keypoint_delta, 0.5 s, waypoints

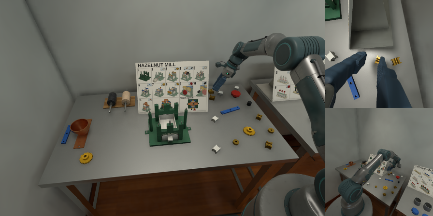R 321 612 872, -40 92 0, 31 13 94, 33. Base. Camera 713, -1 67 74, 100 2 0

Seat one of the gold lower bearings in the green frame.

R507541510489496509495497507 B500500500
